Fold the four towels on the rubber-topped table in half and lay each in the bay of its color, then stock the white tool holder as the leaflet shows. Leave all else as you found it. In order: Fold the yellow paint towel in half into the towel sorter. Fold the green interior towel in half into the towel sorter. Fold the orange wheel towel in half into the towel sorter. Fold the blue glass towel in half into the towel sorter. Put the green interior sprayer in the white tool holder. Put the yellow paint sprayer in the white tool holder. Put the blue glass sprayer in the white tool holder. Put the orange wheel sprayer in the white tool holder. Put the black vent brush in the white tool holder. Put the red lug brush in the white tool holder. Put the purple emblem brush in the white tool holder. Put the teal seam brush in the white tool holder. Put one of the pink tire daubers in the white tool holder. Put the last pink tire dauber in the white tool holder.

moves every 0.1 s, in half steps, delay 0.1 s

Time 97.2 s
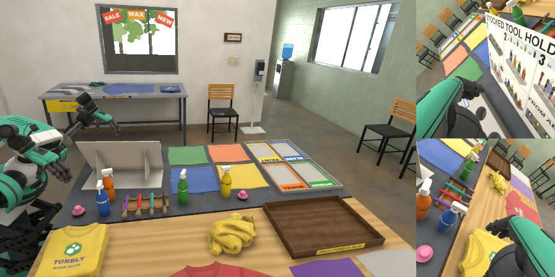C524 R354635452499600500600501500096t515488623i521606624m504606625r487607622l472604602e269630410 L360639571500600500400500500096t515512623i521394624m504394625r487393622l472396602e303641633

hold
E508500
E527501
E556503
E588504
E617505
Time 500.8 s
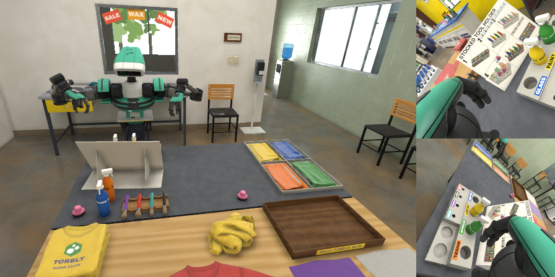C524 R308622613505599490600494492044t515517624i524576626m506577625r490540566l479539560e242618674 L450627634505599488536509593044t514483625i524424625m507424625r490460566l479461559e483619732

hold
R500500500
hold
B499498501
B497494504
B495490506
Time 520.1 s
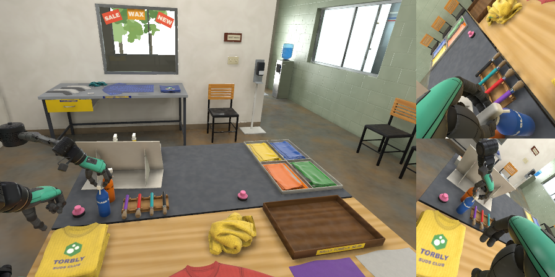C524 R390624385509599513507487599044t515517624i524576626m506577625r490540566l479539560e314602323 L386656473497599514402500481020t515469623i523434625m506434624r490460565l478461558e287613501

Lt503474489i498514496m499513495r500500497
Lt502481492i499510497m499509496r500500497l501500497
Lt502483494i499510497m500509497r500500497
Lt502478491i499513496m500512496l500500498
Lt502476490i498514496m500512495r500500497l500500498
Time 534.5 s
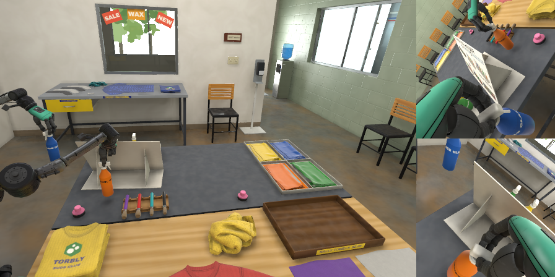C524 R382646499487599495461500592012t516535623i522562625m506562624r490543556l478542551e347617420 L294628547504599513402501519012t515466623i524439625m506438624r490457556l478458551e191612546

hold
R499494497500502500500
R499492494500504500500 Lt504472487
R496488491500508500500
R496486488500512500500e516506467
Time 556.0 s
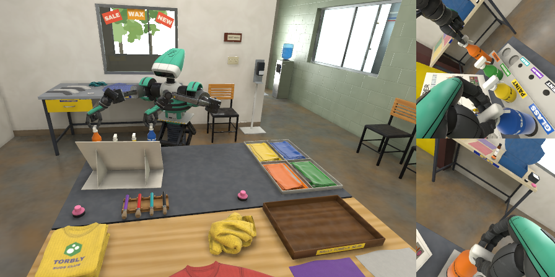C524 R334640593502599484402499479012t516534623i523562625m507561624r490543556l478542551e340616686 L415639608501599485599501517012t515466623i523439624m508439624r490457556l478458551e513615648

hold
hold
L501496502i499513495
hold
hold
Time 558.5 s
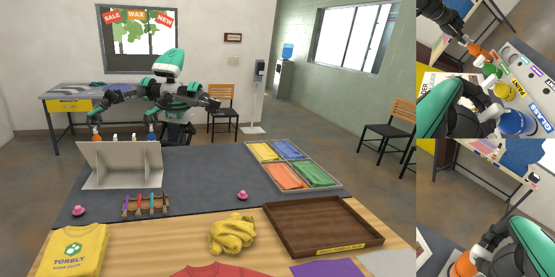C524 R335642593502599484402499479012t516534623i523562625m504561624r490543556l478542551e340617687 L415641607502599485599500517012t516466623i524439625m508439624r490457556l478458551e513616648

R499500503 L501502502
R501500502
R501500502 L500500500
hold
R499498503501502502500 L501498502
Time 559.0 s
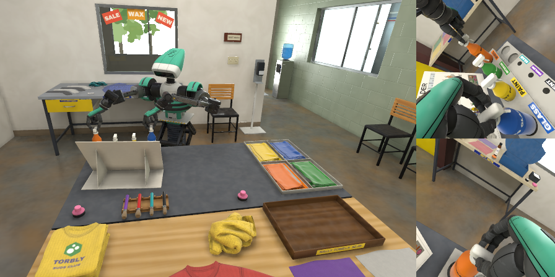C524 R334643593502599484402499479012t516534623i523562625m504560624r490543556l478542551e339617687 L415642607502599485599501517012t516466623i524439625m508439624r490457556l478458551e513616648

L501498502
R501498502500500500500
hold
hold
hold
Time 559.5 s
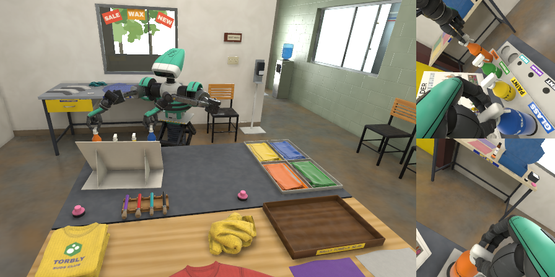C524 R334643593502599484402499480012t516534623i523562625m504560624r490543556l478542551e340617687 L415642607502599485599501517012t516466623i524439625m508439624r490457556l478458551e513616648

Rt501527488i499487495m501485493
hold
hold
hold
L503496503
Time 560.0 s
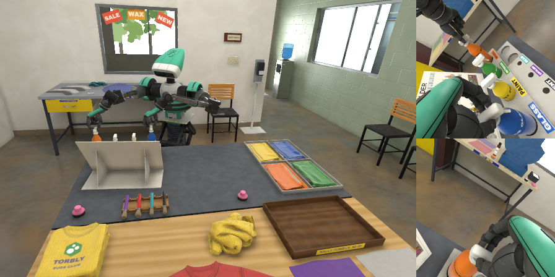C524 R334643593502599485402499480012t515534623i524562625m506561624r490543556l478542551e340617687 L415642607502599485599501517012t516466623i524439625m508439624r490457556l478458551e513616648

hold
L503498503
L501500504
L501502502
L501502502
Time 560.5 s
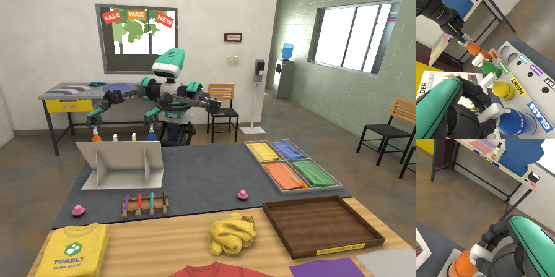C524 R334643593502599485402499480012t515534623i524562625m506561624r490543556l478542551e340617687 L416642607502599485599501517012t516466623i524439625m508439624r490457556l478458551e514616648

L501502502
L501502502
L501502502
L501502502
L501502502
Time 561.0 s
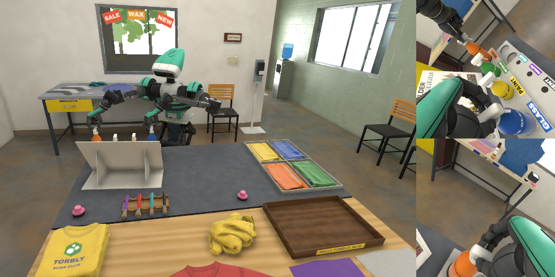C524 R334643593502599485402499480012t515534623i524562625m506561624r490543556l478542551e340617687 L416644607502599485599501517012t516466623i524439625m508439624r490457556l478458551e514617648

L501502502
L501502502
hold
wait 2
L499498503
L499500503
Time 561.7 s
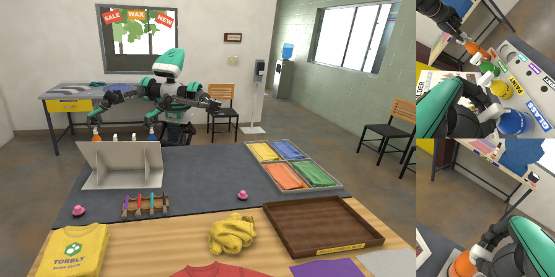C524 R334643593502599485402499480012t515534623i524562625m506561624r490543556l478542551e340617687 L416645607502599485599501517012t516466623i524439625m508439624r490457556l478458551e514617648

L501502502
L501504502t504472487m497515492
L501506502
L501506502
L501508502m501513493
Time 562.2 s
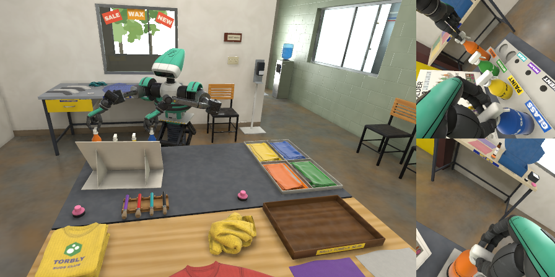C524 R334643593502599485402499480012t515534623i524562625m506561624r490543556l478542551e340617687 L416647607502599485599501517012t517466623i524438625m504439624r490457556l478458551e514618648

L501510502
L501510502
L501510502
L501512502
L500512500
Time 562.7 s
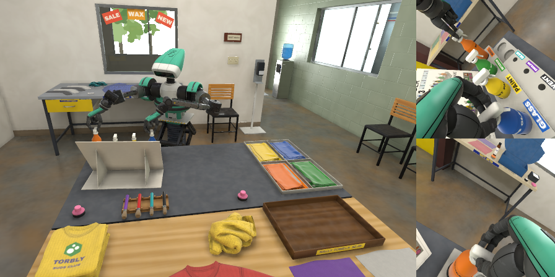C524 R334643593502599485402499480012t515534623i524562625m506561624r490543556l478542551e340617687 L416650607502599485599500517012t518466623i524438625m507439624r490457556l478458551e515619649

L500510500t501472487
L501508502
L501508502
L501508502
L501506502
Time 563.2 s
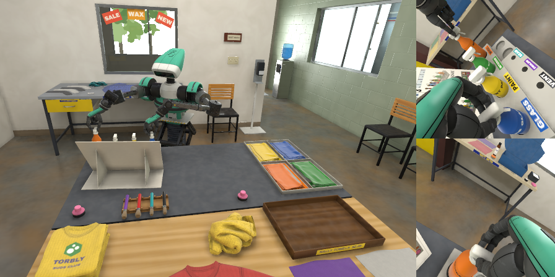C524 R334643593502599485402499480012t515534623i524562625m506561624r490543556l478542551e340617687 L416653607502599485599501517012t518466623i524438625m507439624r490457556l478458551e515621649

L501504502
L501502502
L501500502
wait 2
L500502500t500485495i499507498m499507497
R502496499500502500500 Lt501500500i500501500m500501500
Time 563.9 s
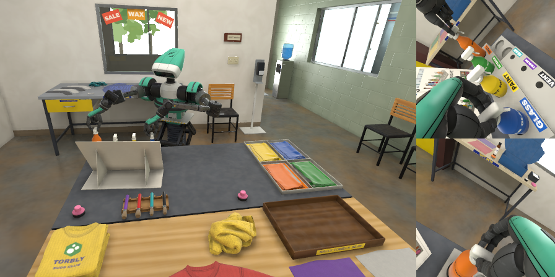C524 R334643593502599484402499480012t515534623i524562625m506561624r490543556l478542551e340617687 L416655607502599484599501517012t518466623i524438625m507439624r490457556l478458551e515622649

R502496499500504500500 Lt500501500i500499500m500499500
R502498499500506500500 Lm500500499
R504498499500506500500 L503500501m500499500
R504498499500506500500 Lt500500499i500499500
R503498501500506500500 Lt499508500i500493500m500493500r500501502l500501501
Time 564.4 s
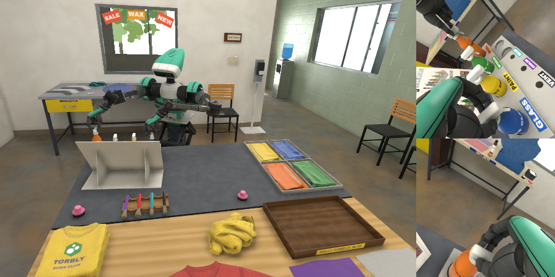C524 R335643593501599485401499484012t515534623i524562625m506561624r490543556l478542551e341617686 L416655607502599485599501517016t518468623i524436625m507437624r490457556l478458551e515622649

R503498501500506500500 Lt498507500i500495500m500494500r500502504l501502502
Lt498510501i499491500m500491501r500501504l500501502
R502496499500504500500 Li499495500m500495501r500503504l501501505
Lt499504501r500502504
R501498502 Lr500502503l500500503
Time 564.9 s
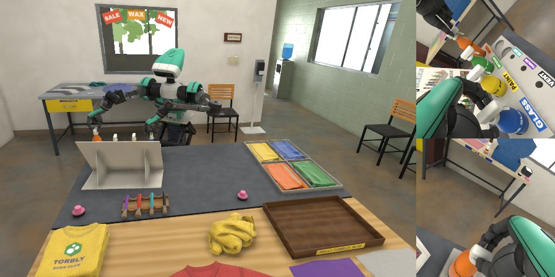C524 R335643592501599485401499488012t515534623i524562625m506561624r490543556l478542551e343616684 L416655607502599485599501517037t516479624i524426625m507427625r490460561l479460555e515622649

R499498503 Lr500500502l500500502
Lr500500502l500500502
hold
Lr500499502
Ll500501501
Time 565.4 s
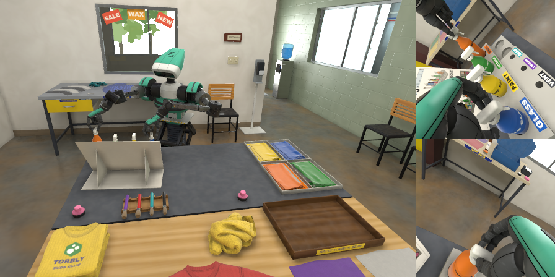C524 R335643592501599485401499488012t515534623i524562625m506561624r490543556l478542551e343616684 L416655607502599485599501517038t515480625i523426625m507427625r490460565l478460559e515622649

hold
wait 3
R500500500
R500502500
R501502502
R501502502
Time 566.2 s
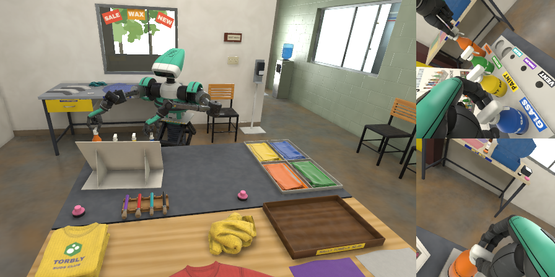C524 R335644592501599485401499488012t515534623i524562625m506561624r490543556l478542551e343617684 L416655607502599484599501517038t515480625i523426625m507427625r490460566l478461560e515622649

R501502502
R500502500
R500502500
R501502502
R501502502
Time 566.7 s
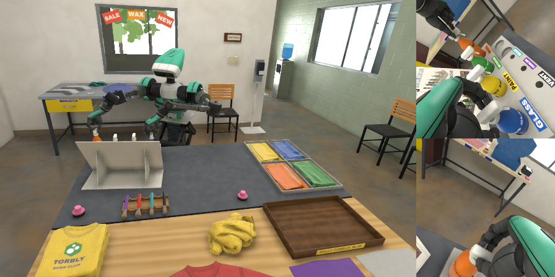C524 R335645592501599485401499488012t515534623i524562625m506561624r490543556l478542551e343617684 L416655607502599484599501517038t515480625i523426625m507427625r490460566l478461560e515622649

hold
hold
R501498502
hold
hold
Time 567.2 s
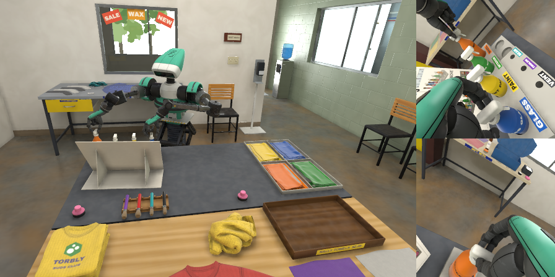C524 R335646592501599485401499488012t515534623i524562625m506561624r490543556l478542551e343618685 L416655607502599485599501517038t515480625i523426625m507427625r490460566l478461560e515622649

R500498500
R500500500
R501502502
R501504502
R501506502
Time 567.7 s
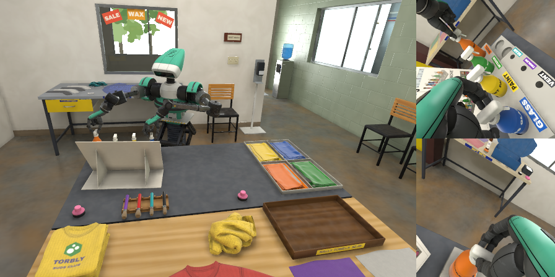C524 R335647592501599485401499488012t515534623i524562625m506561624r490543556l478542551e343618685 L416655607502599485599501517038t515480625i523426625m507427625r490460566l478461560e515622649

R501506502
R500508500
R500508500
R503510501
R503510501
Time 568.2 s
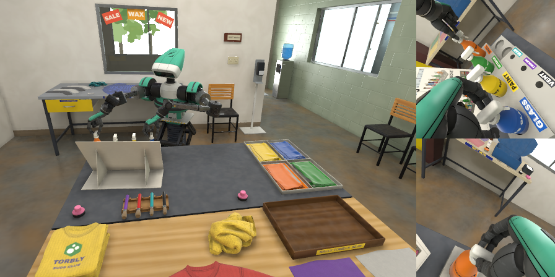C524 R335649592501599485401499488012t515534623i524562625m506561624r490543556l478542551e343620685 L416655607502599485599501517038t515480625i523426625m507427625r490460566l478461560e515622649

R500512500
R500512500
R501510502
R501508502
R501508502
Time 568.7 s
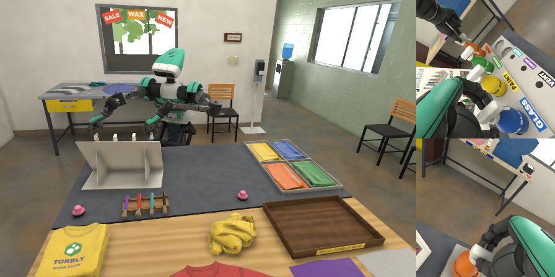C524 R335653592501599485401499488012t515534623i524562625m506561624r490543556l478542551e343621685 L416655607502599485599501517038t515480625i523426625m507427625r490460566l478461560e515622649

R501508502
R500506500
R500504500
R501502502
R501502502
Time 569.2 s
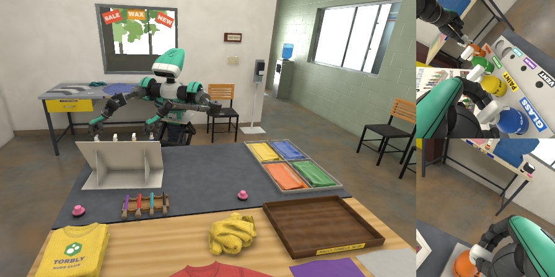C524 R335656592501599485401499488012t515534623i524562625m506561624r490543556l478542551e343623685 L416655607502599484599501517038t515480625i523426625m507427625r490460566l478461560e515622649

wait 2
Rt501514495i499493498m500492497
Rt500499500i500499500m500499500
Ri500501500m500501500
Rt500499500i500502500m500502500 L500498500
Ri500502500
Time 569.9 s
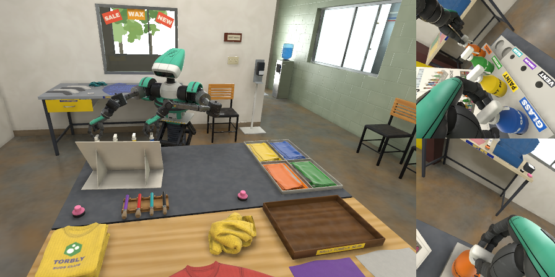C524 R335656592501599485401499488015t516532623i524562625m506562625r490543556l478542551e342623685 L416655607502599484599501517038t515480625i523426625m507427625r490460566l478461560e515622649

Rm500501500
Rt500497500i500503500m500503500
Rm500504500
Rm500502500
Rt500497500r500499502l500499501
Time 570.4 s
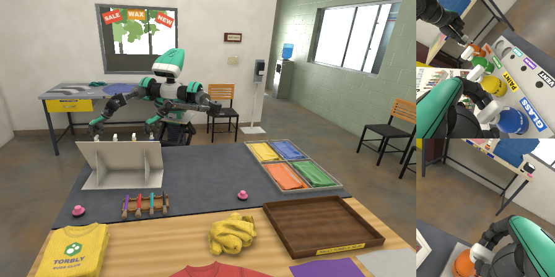C524 R335656592501599485401499488021t515530623i524566625m506566625r490543556l478542551e342623685 L416655607502599484599501517038t515480625i523426625m507427625r490460566l478461560e515622649

Rt500495500i500503500m500503500r500498506l501498505
Rt500495501r500499504l500499504
Rr500497504l500499503
Rt500498501m500501501r500498504l500500502
R500498500t500496500i500504500m500503500
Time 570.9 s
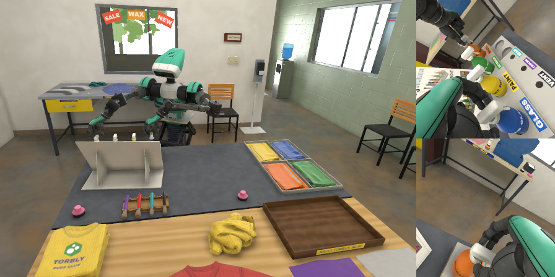C524 R335656592501599485401499488031t515524624i524570625m506570625r490541561l478540555e342623685 L416655607502599484599501517038t515480625i523426625m507427625r490460566l478461560e515622649

Rt500497500m500503500l501500502
Rr500500502
R501498502l500500502
Rr500501501
R498496501r500501501
R500494500 L500496500
